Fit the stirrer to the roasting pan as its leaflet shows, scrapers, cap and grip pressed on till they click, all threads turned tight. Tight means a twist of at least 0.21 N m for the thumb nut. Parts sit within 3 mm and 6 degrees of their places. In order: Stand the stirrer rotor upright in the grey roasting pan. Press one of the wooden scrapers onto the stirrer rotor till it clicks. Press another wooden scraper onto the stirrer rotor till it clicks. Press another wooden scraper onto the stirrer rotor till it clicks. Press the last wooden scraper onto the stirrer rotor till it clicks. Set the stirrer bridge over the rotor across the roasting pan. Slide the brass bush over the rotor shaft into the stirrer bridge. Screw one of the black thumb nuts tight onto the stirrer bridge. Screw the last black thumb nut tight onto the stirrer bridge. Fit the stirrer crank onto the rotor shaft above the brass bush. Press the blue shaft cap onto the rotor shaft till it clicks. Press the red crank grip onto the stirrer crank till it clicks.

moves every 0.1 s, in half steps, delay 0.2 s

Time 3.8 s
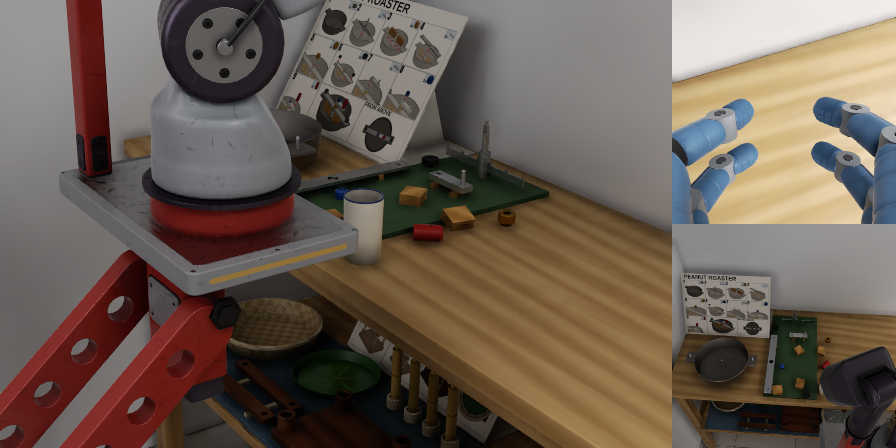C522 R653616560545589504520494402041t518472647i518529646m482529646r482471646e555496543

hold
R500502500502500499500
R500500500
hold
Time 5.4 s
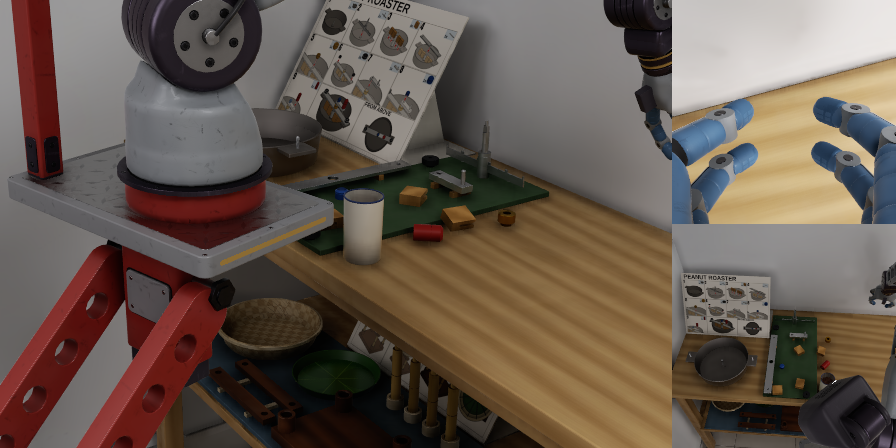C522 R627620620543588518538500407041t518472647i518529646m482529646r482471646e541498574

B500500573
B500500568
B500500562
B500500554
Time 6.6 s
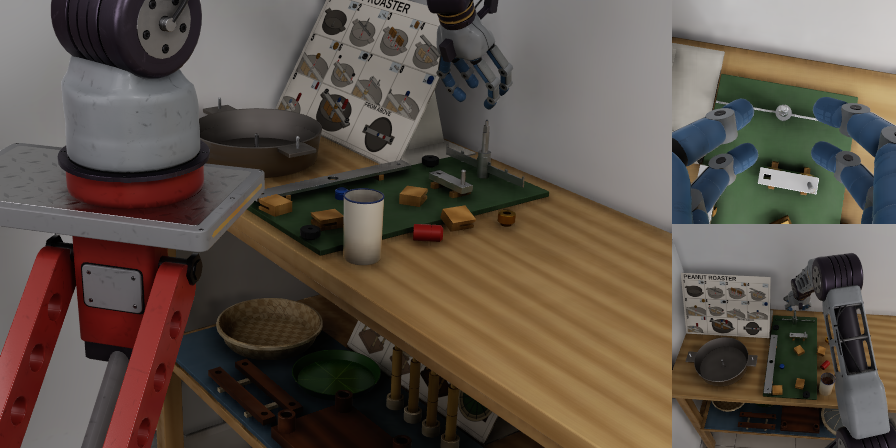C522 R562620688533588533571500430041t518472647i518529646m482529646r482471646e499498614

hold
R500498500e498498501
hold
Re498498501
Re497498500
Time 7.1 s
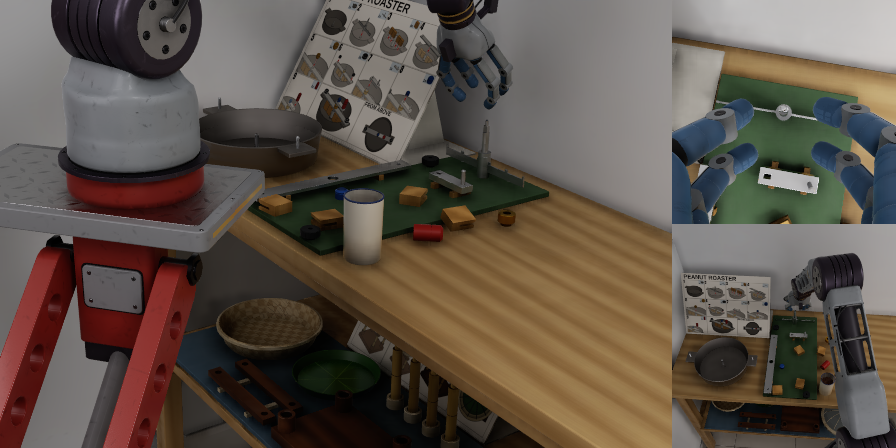C522 R562620688533588534571500430041t518472647i518529646m482529646r482471646e499498614

R500504500
R499500498e496500501
hold
Re494504502
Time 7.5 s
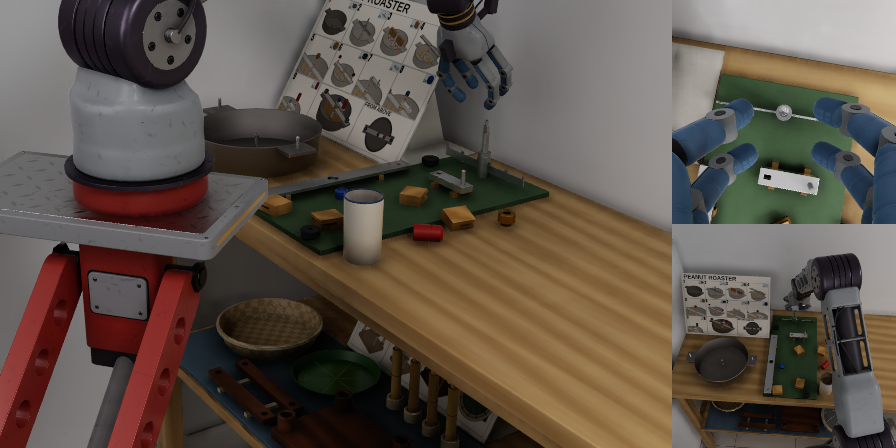C522 R562620688533588533571500430041t518472647i518529646m482529646r482471646e498498614

Re494500499
Re494506502
Re492504499
R500502500e492506499
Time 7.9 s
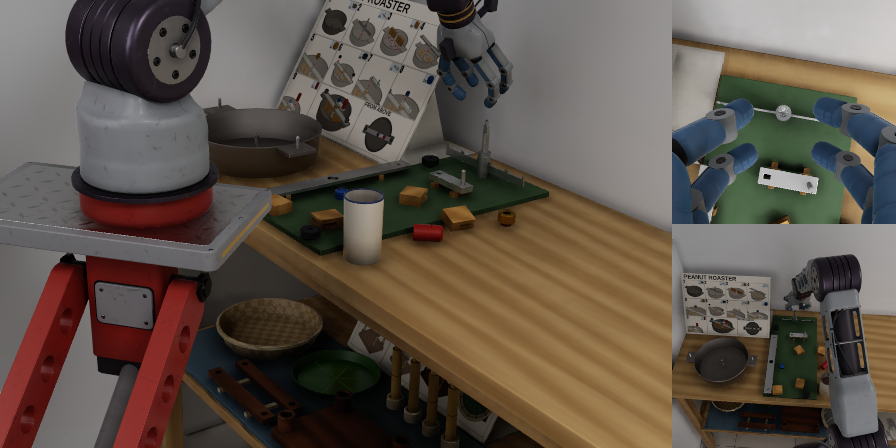C522 R562620689533588534571500430041t518472647i518529646m482529646r482471646e497499615

Re490506497
Re490508497
Re490512497
Re488512494
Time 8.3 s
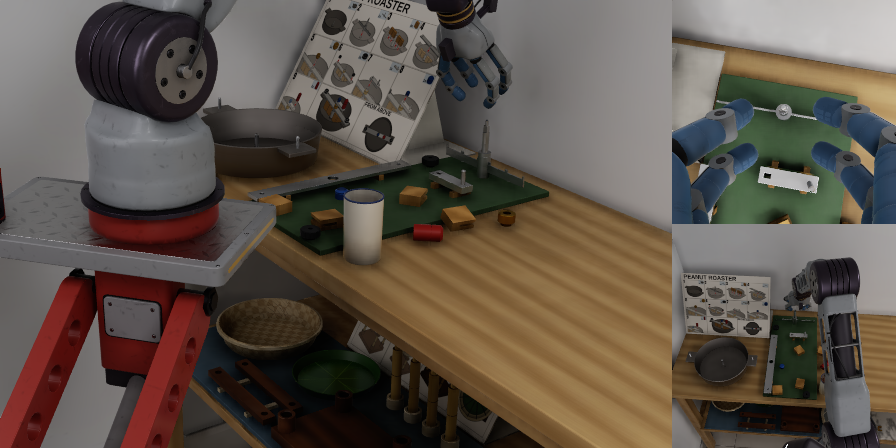C522 R562619688533588534571500430041t518472647i518529646m482529646r482471646e496500614

Re486514495
Re486516495
Re485516494
Re487518492
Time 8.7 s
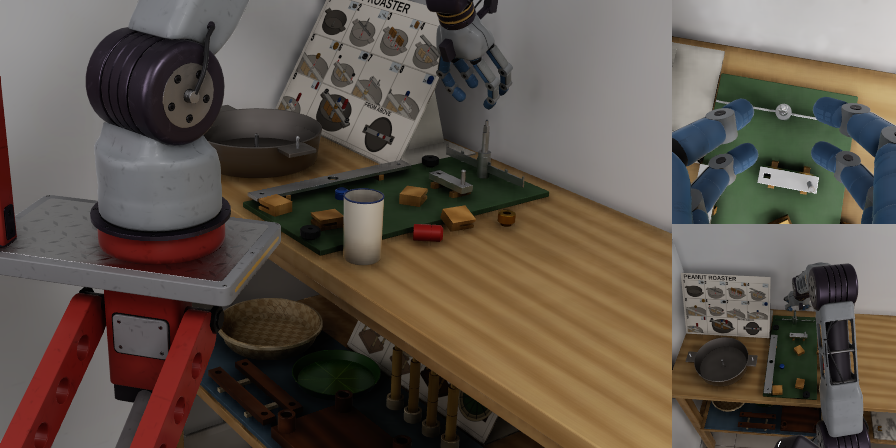C522 R562620688533588534571500430041t518472647i518529646m482529646r482471646e492504613

Re487520492
Re487520492
Re487520492
Re487522492
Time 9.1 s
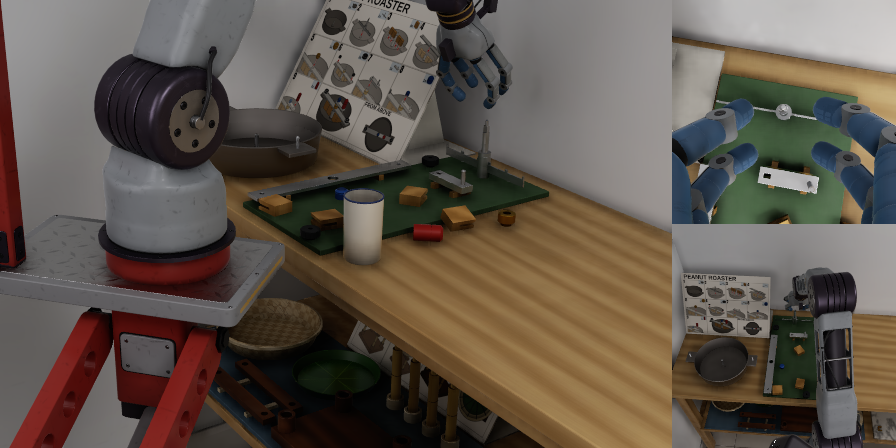C522 R562620688533588534571500430041t518472647i518529646m482529646r482471646e490508611

Re486524491
Re486526491
Re486526491
Re486526491
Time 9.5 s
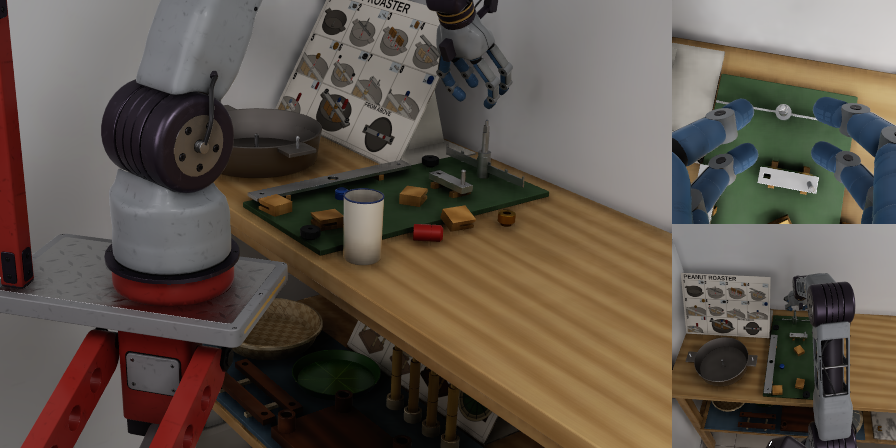C522 R562620688533588534571500430041t518472647i518529646m482529646r482471646e487512610

R500500500e486526491
Re487528492
Re487528492
Re487530492
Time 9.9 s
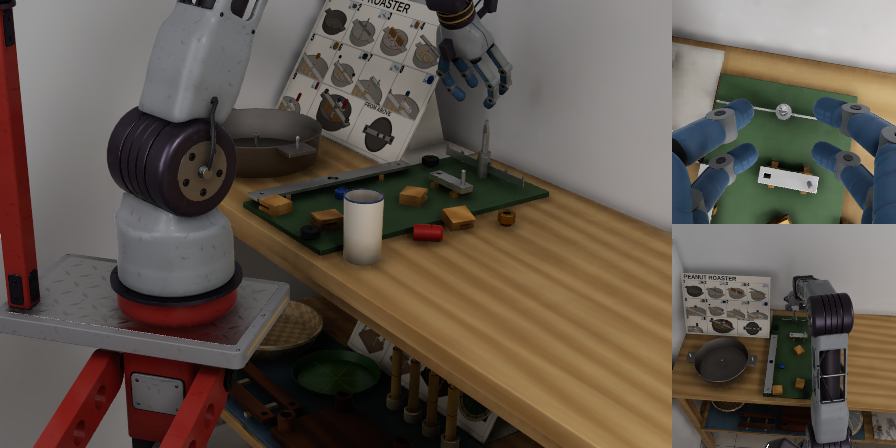C522 R562620688533588534571500430041t518472647i518529646m482529646r482471646e484519607

Re487532492
Re487532492
Re488532491
R500500500e488532491
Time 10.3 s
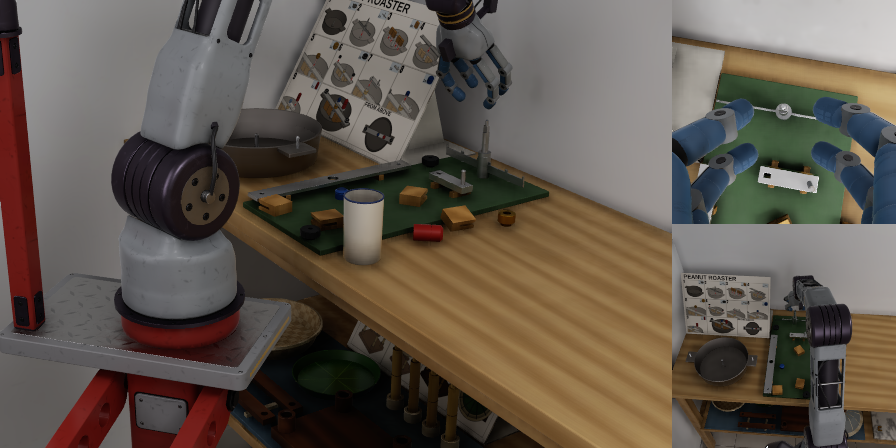C522 R562620688533588534571500430041t518472647i518529646m482529646r482471646e481526605

Re490534493
Re490534493
R500500500499500498500e490534493
Re490534493
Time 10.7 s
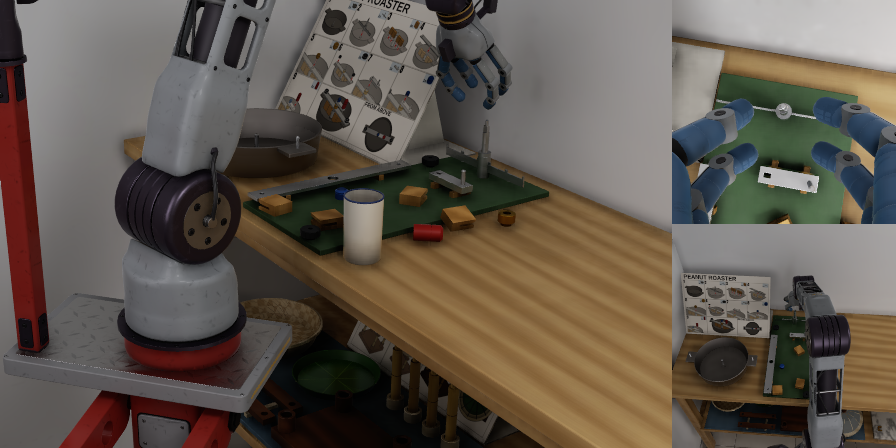C522 R562620688533588534571501430041t518472647i518529646m482529646r482471646e479533603

Re492536493
Re492538493
Re495536494
Re496530495
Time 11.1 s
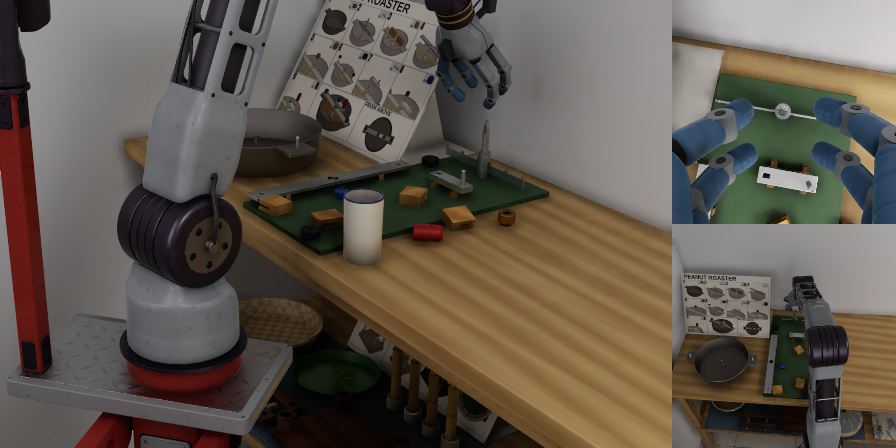C522 R562620688533588533572500430041t518472647i518529646m482529646r482471646e477539602

R500500500e496526495
Re498524497
Re498522497
Re499518498
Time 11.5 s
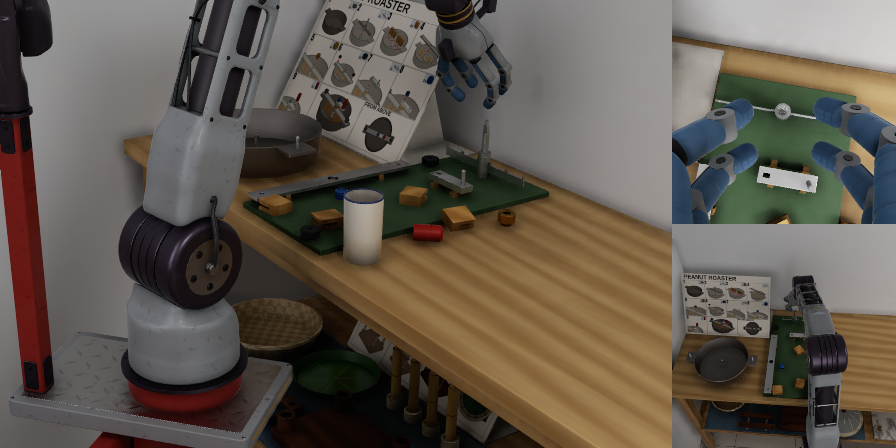C522 R562620688533588533572500430041t518472647i518529646m482529646r482471646e476547601

R500502500e499516498
Re499516498
hold
Re500510500
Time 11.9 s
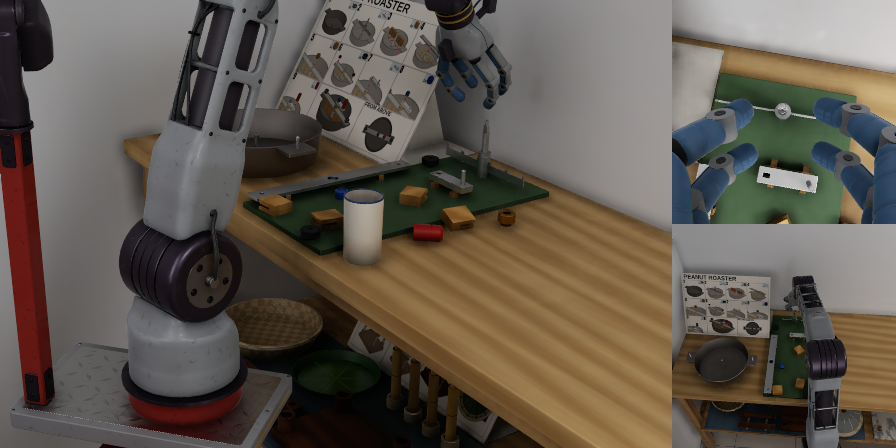C522 R562620688533588533572500430041t518472647i518529646m482529646r482471646e475550600

hold
hold
hold
hold
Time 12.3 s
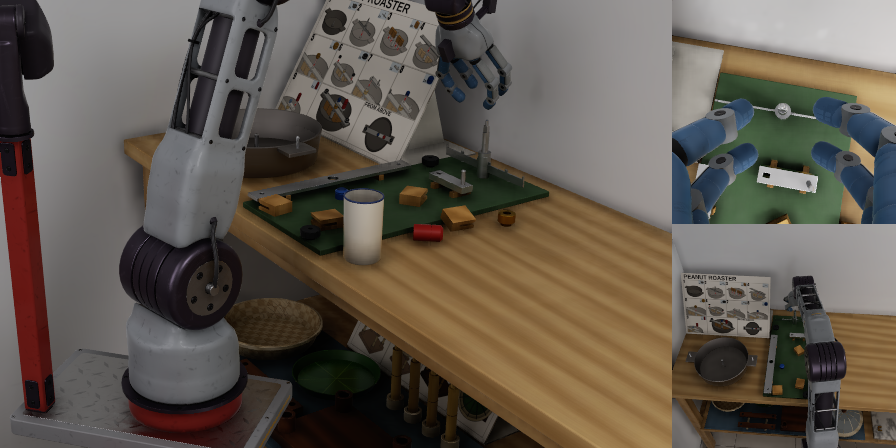C522 R562620688533588533572500430041t518472647i518529646m482529646r482471646e475552600

R500522493500496500500t500502500i500499500m500499500r500501500
R498544487502492499500t500501499
R498562481503486498500
R497568480503482498500
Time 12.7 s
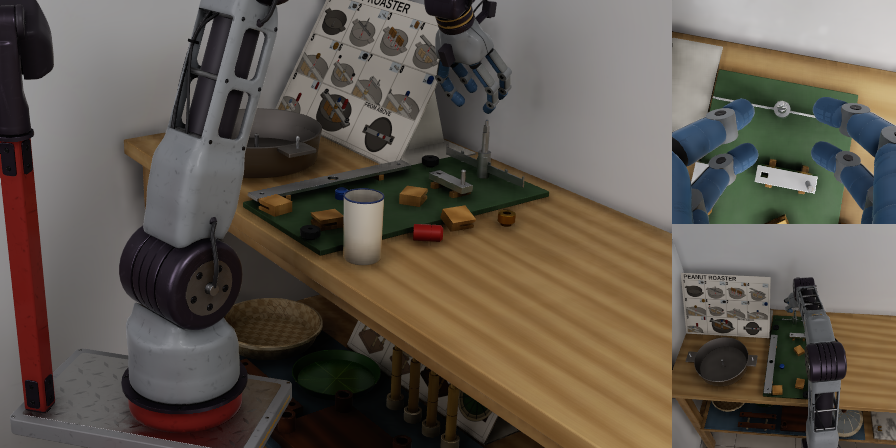C522 R562624687532588535574500432039t518473647i518528646m482528646r482472646e475552600

R498560481503484498500
R499542488502490499500
R498522494
R500508497500498500500
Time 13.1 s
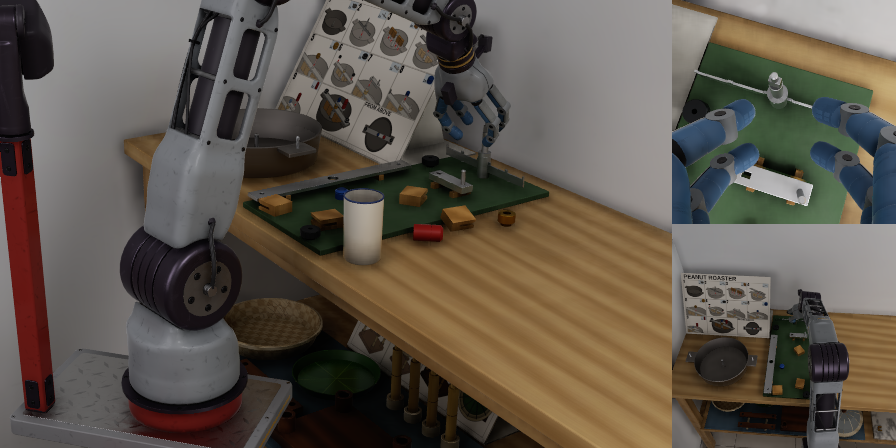C522 R562637684529587540581500441039t518473646i518528646m482528646r482472646e476552598

hold
R500500500
hold
hold
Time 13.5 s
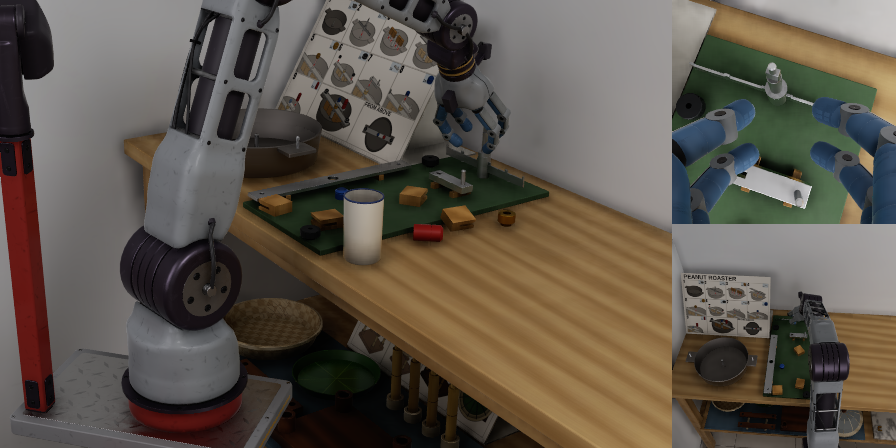C522 R561638683529587540581500441039t518473646i518528646m482528646r482472646e476552598

hold
R498500501
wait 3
R501520512
R504540522
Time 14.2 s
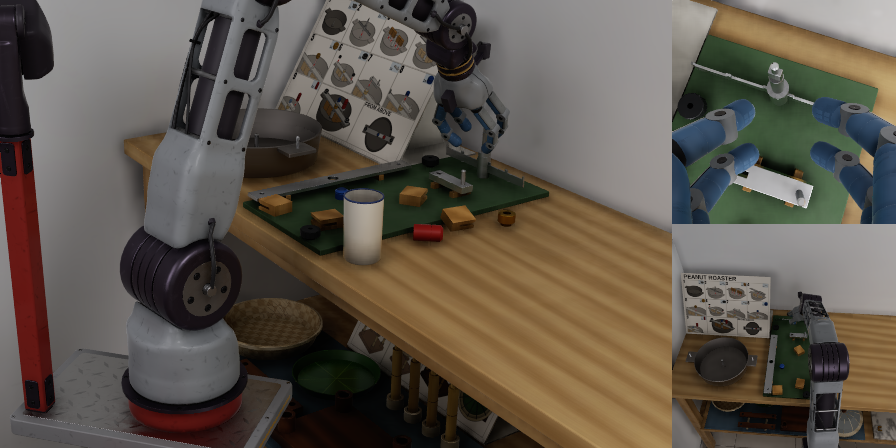C522 R561638683529587540581500441039t518473646i518528646m482528646r482472646e476552598

R508546524
R509536518
R508532514
R508528511
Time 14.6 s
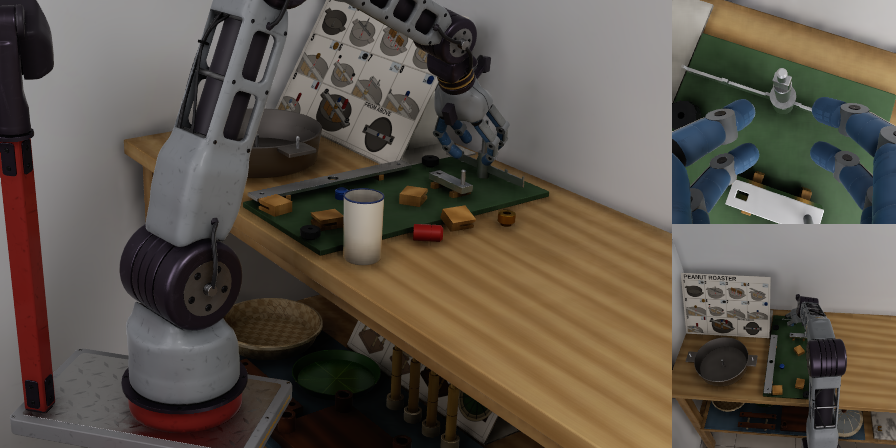C522 R563646688529587540581500441039t518473646i518528646m482528646r482472646e480554603

R506524508
R505516506
hold
hold
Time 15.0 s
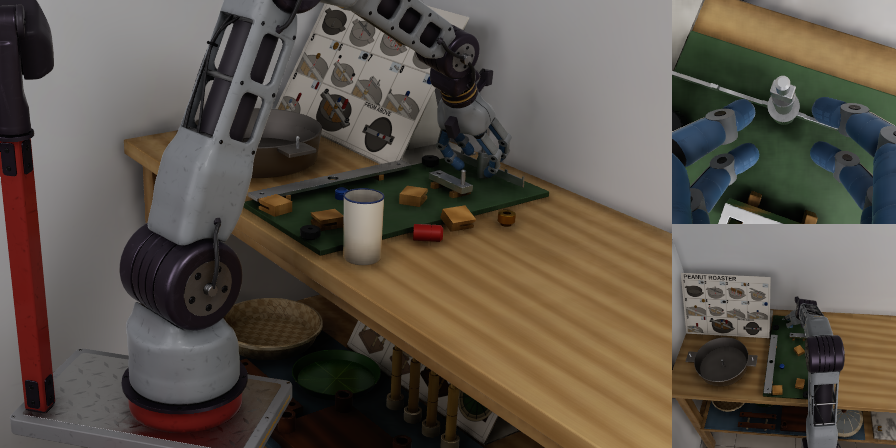C522 R564651690529587540581500441039t518473646i518528646m482528646r482472646e483556605

R500500500
hold
Ri500499500m500499500r500501500
Rt500504500i500495500m500495500r500505500
Rt500507500i500492500m500492500r500508500
Rt500510500i500490500m500490500r500510500
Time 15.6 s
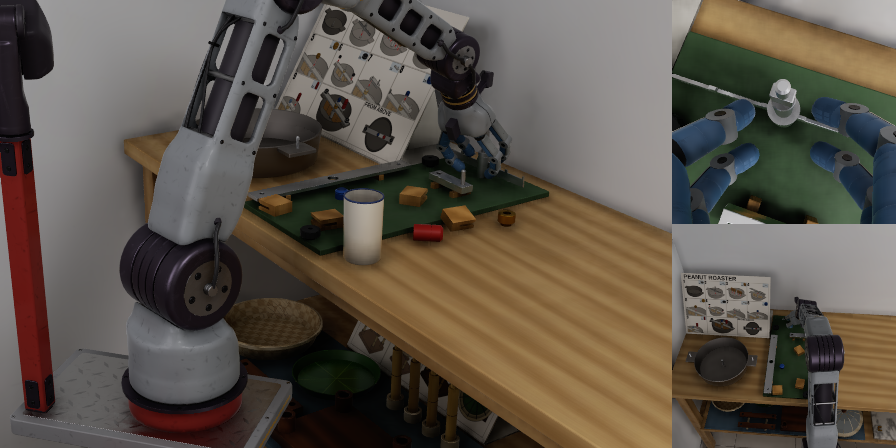C522 R564651690529587540581500441037t518473646i518527646m482526646r482474646e483556606

Rt500510500i500489500m500489500r500511500
Rt500507501i500493500m500493500r500507500
Rt500508497i500487495m500487495r500513495
Rt500520490i500470484m500473485r500528485
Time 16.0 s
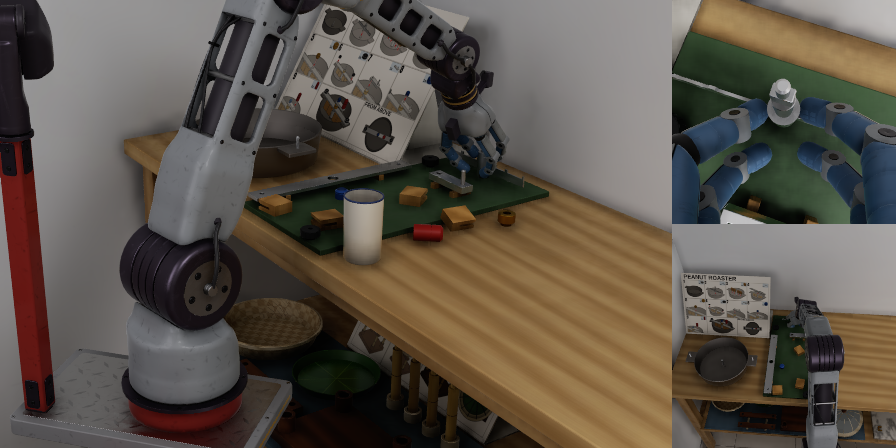C522 R564651690529587540581500441019t518483646i518518647m482516646r482484646e483556606

Rt500530481i500456470m500462473r500538473
Rt500530481m500469477r500531477
R500496500t500532481i500456470m500468477r500532477
R500488500t500531482m500468478
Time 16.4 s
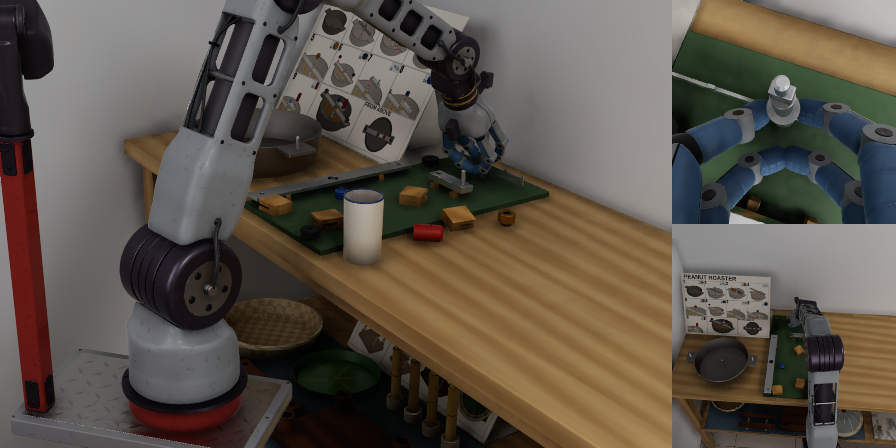C522 R564652690529587540581500441013t518485645i518515645m482505641r482495641e483556606

R500478500
R499464498
R494454489
R474448462
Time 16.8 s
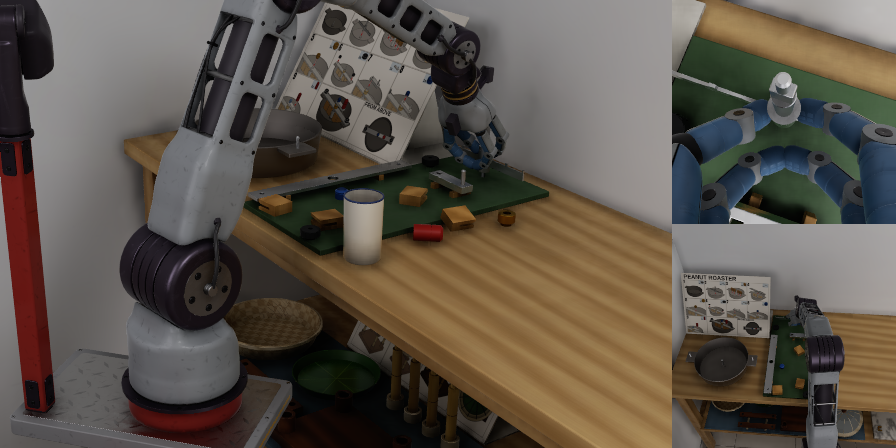C522 R564647690529587540581500441013t518486645i518515645m482505642r482495641e482555605

R446448438
R418452444
R401464465
R392472487
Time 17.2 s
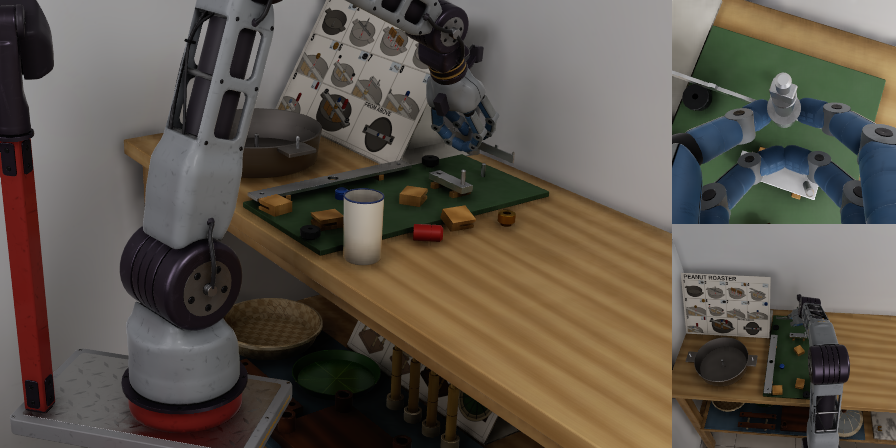C522 R553636680529586541581500441013t518486645i518515645m482505642r482495641e470550593

R387476500501498502500
R384482510
R385486517
R387490523
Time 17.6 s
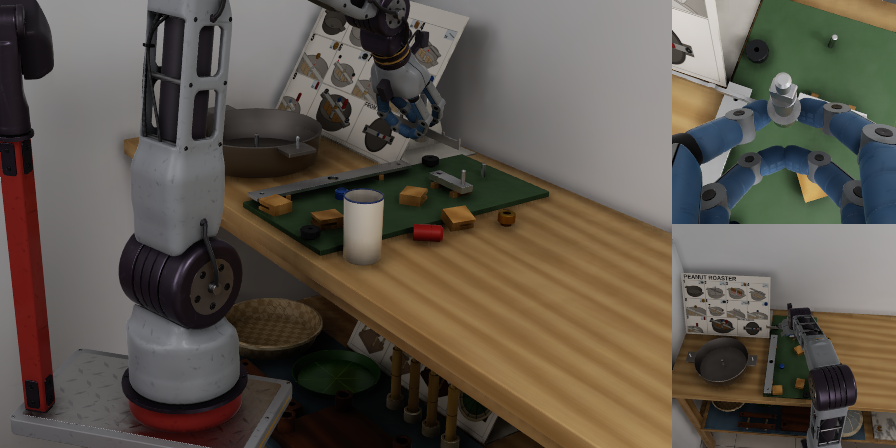C522 R529631679529586541581500442013t518486645i518515645m482505642r482495641e455547582

R388492527
R387494533
R389498536
R391502538
